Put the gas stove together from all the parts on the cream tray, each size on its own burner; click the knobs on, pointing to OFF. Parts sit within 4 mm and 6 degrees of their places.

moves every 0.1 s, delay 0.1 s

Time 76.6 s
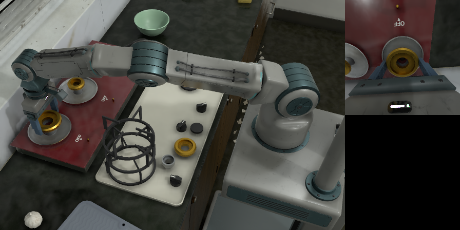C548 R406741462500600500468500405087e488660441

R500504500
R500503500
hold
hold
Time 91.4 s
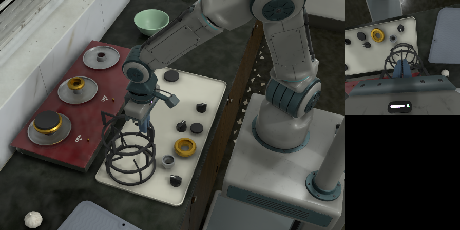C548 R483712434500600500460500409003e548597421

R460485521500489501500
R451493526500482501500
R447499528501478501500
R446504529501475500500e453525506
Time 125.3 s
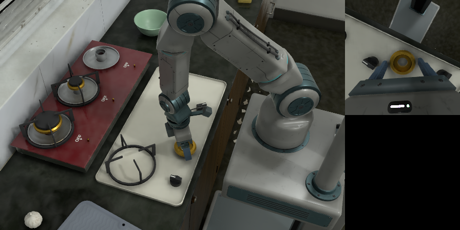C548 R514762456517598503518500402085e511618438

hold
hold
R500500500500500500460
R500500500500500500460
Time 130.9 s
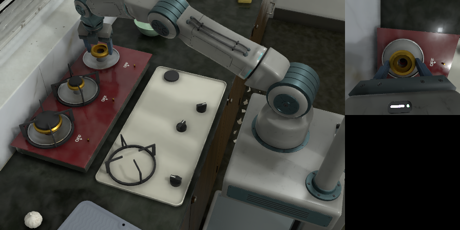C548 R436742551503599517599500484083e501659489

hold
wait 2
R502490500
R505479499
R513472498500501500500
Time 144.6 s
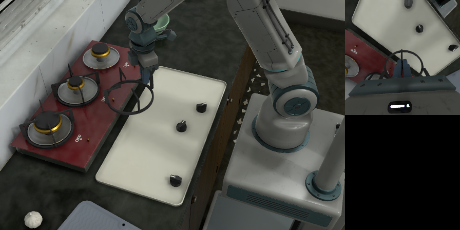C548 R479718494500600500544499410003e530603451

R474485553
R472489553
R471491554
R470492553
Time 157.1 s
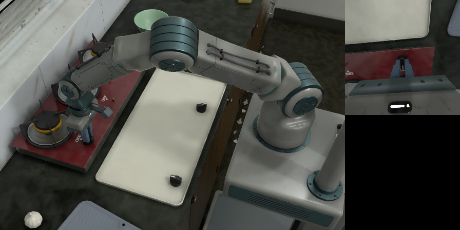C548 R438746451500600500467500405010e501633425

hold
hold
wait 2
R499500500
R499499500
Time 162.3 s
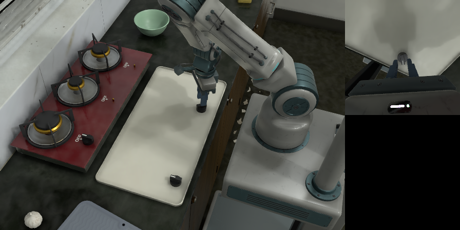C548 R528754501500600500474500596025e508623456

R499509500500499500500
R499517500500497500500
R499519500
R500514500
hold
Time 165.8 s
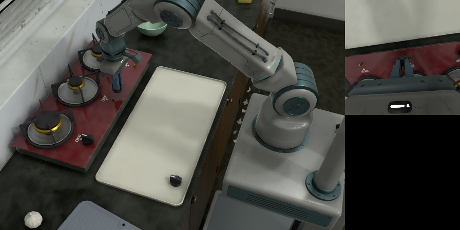C548 R454739500500600500467500406010e505626453

R492509500
hold
hold
hold
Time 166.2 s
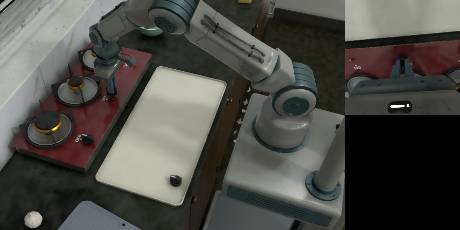C548 R452742500500600500468500405010e503629453

hold
hold
hold
R501500501
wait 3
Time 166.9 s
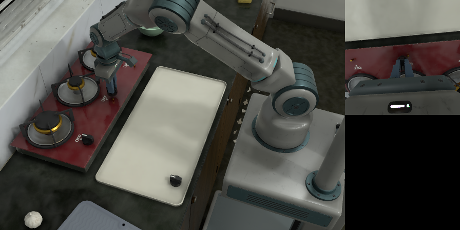C548 R452742500500600500467500405010e503629454

R501501494
R503502488
R503503485
R503503489
R501502494
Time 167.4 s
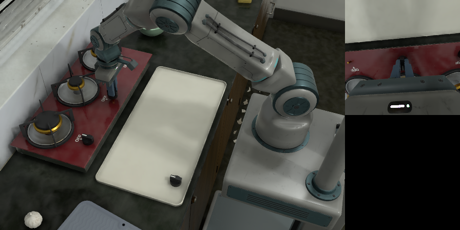C548 R453743496500600500467500405010e503628451

hold
hold
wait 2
R501502500
R500505500
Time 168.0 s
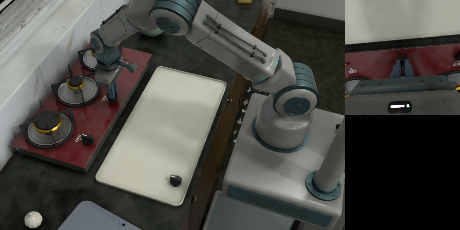C548 R453743495500600500467500405010e503628451

R500506500
R500506500
R500506500
R500506500
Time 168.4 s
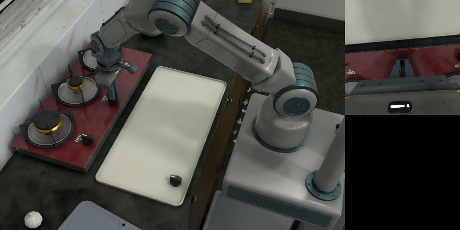C548 R453745495501600500467500405010e503629451

R500506500
R500507500
R500510500e496506499
R500512500e495508499
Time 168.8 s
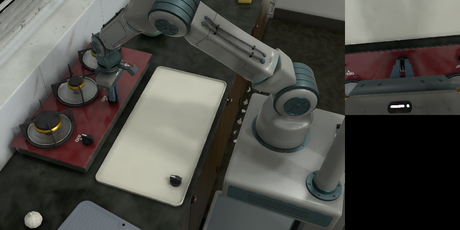C548 R453746495500600500467500405010e502629451

R500514500e495508500
R500516500e495508502
R500519500e495509502
R500521500
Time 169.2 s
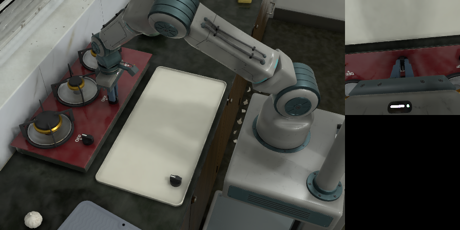C548 R453746495500600500467500405010e502630451

R499502500
hold
hold
hold
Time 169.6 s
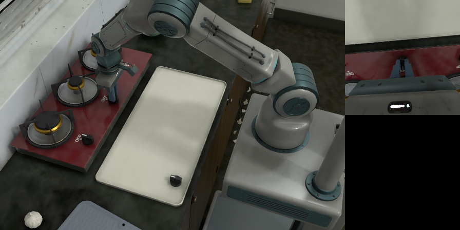C548 R453746495500600500467500405010e502630451

hold
hold
R500500500
R500498500
hold
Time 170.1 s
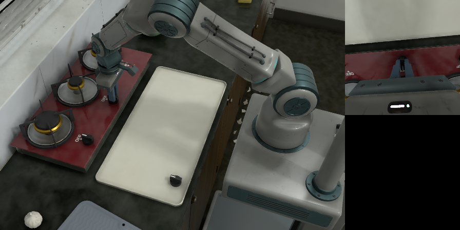C548 R453746495500600500467500405010e502629451

hold
R500500500
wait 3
R500500500500500500512
hold
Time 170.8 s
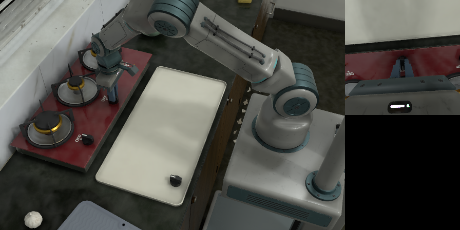C548 R453746495500600500467500405019e502629451

hold
hold
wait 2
R501489500
R502478498
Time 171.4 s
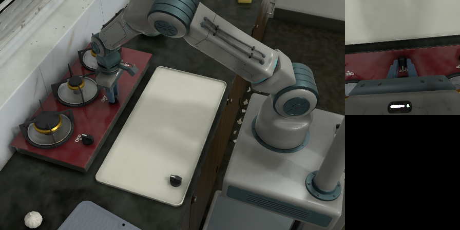C548 R453745495500600500467500405022e503629451

R507474491
R514479480
R525485466500500498500
R534491453499500497503
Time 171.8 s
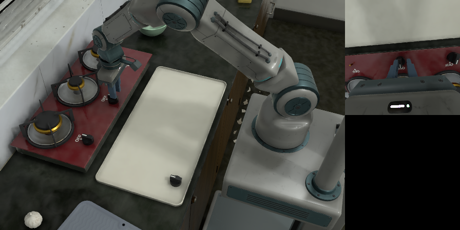C548 R459736488501600500467500405022e509620445

R540500445498500496500
R541508444498500495500e519484471
R541513444498499495500e515489471
R541516443498499495500
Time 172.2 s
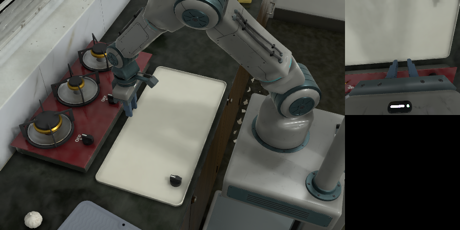C548 R475738466506600498468500405025e518613434

R542516443498500495500
R542517444498500494500
R541516444498500495500
R540516445498499496500
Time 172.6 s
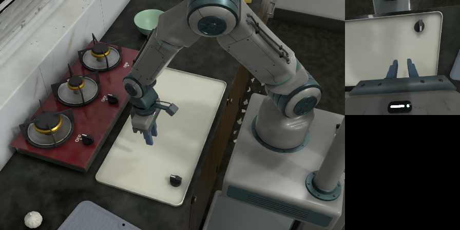C548 R492745443513599496468500405025e522610424

R536515451499499497500
R531515458499500498500
R521516471
R512515483
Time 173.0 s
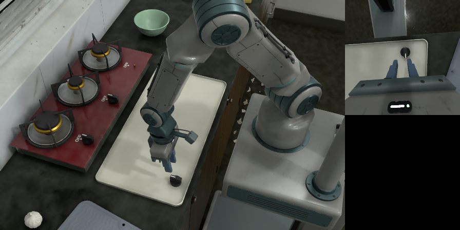C548 R504751426516599495468500405025e524611418

R505509493
hold
R500500500
hold
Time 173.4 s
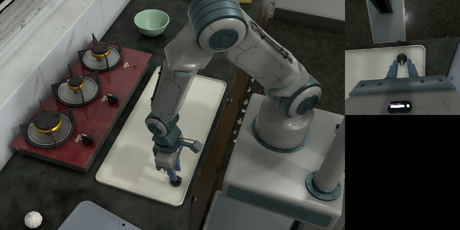C548 R506753424516599495468500405025e523612417

hold
hold
R501509501500502500500e493507498
R502517501500505499500
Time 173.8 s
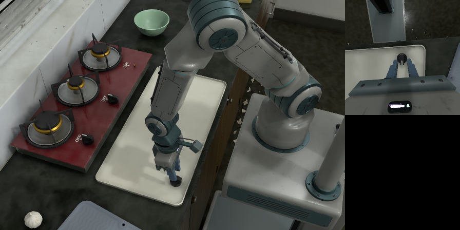C548 R506754424516599494468500405025e522613417

R502519501
R501514500
R501507500
hold
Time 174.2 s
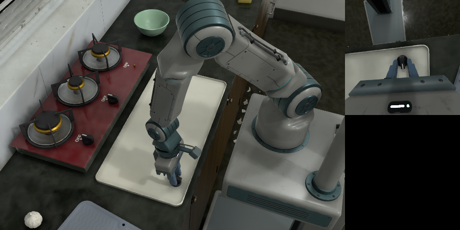C548 R506760424517598494464500407025e517618418

R500500500
R500500500500500501474
hold
R500500500500500500500
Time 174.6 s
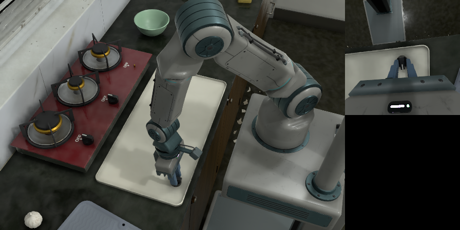C548 R506760424516599494464500407011e517617418

hold
hold
hold
R500488500
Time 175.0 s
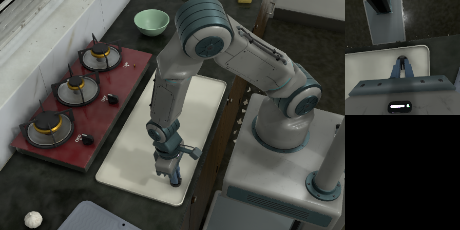C548 R506760424516598494464500407010e517617418

R500477502
R498472508
R494476518
R486482536
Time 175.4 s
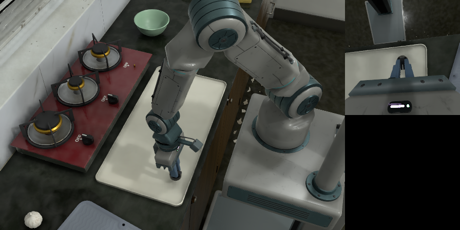C548 R505751427516598494464500407010e524611418

R480486552
R476488563
R475488566
R475488567501499500500e486507527
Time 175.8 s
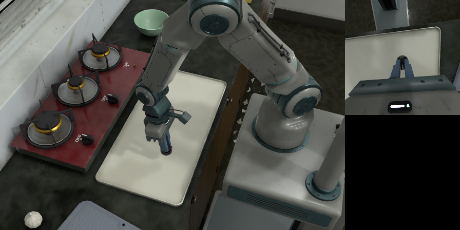C548 R496746450516598493464499407010e521611430

R475489568e485509526
R475489568e484511528
R475489568500499500500e484513531
R475489567
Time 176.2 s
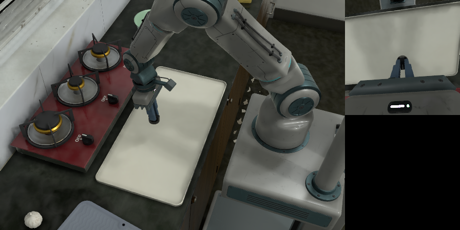C548 R486741477517598494466500406010e514615441

R475489567
R475488567501499500500
R475489567
R474491567
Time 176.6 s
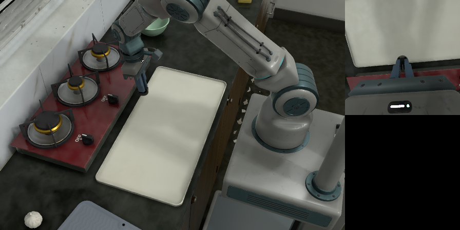C548 R476736504517598494467500406010e508622456

R475495566
R477502560500499501500
R481509551e487536534
R486514536e490531524
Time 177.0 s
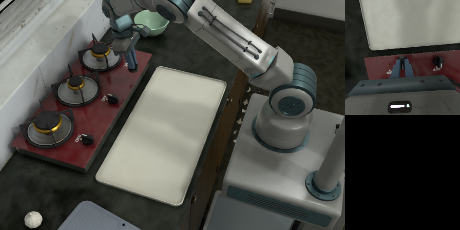C548 R467737529517598494468499405010e503636472

R492515521
R496510508
R499504502
hold
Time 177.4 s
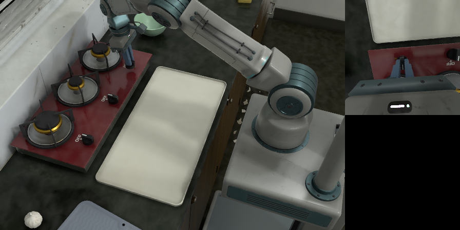C548 R464741534516598494468500405010e501642476

hold
hold
R504501505
R508502510
R510503513
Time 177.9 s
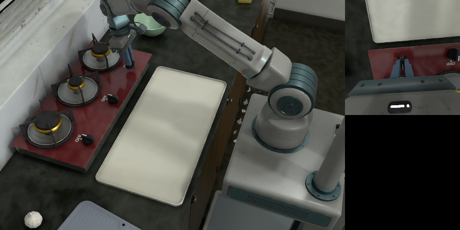C548 R465741535516598494468500405010e502642477

R508503510
R504502505
hold
hold
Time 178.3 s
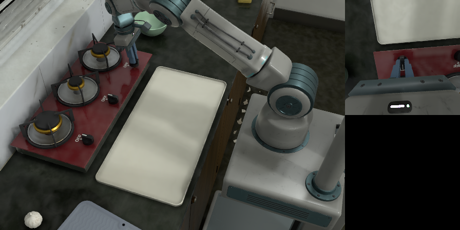C548 R468742539516598494468500405010e503642479

hold
R500501501
R500503501
R500505500
R500506500
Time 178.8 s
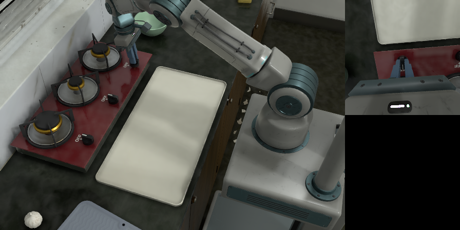C548 R468743539516598494468500405010e502643480

R500506500
R500506500
R500506500
R500506499
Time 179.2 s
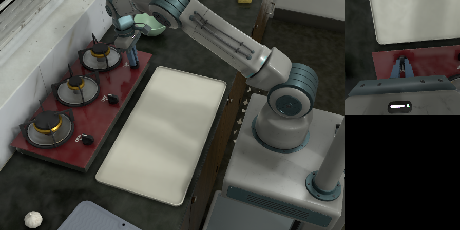C548 R468746539516598494468500405010e502644480

R500507500
R500509500
R500512500
R500514500
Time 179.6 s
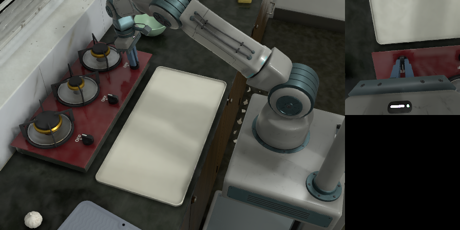C548 R468746539516599494468500405010e502645480

R500517500
R500519499
R500520499
R499502501
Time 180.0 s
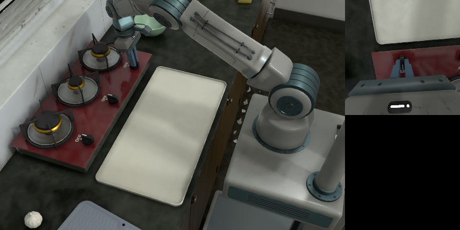C548 R468746539516599495468500405010e502645481

hold
hold
hold
hold
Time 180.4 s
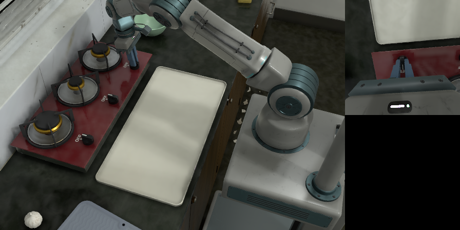C548 R468746539516598494468500405010e502645480

hold
R500500500
R500498500
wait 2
R500500500
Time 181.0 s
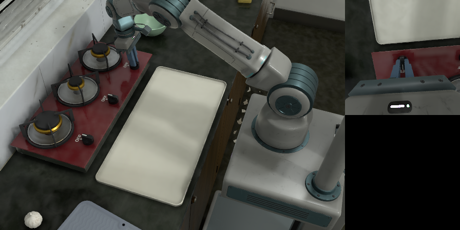C548 R468746539516599494468500405010e502644480

hold
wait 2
R500500500500500500512
hold
hold
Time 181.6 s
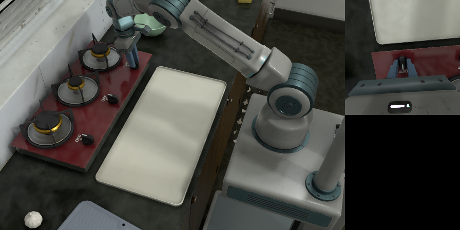C548 R468746539516599494468500405022e502644480

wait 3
R501491499
R502481498500500500540
R505466496500500500540
R510458492500500500540
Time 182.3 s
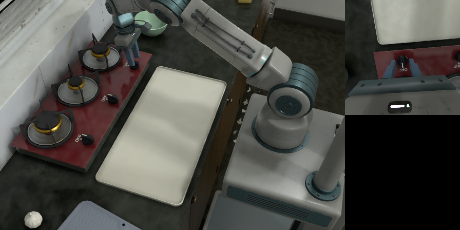C548 R469739538516599494468500405063e504640479

R515453487500500500540
R520454484500500499540
R519463484500500499511
R515474488
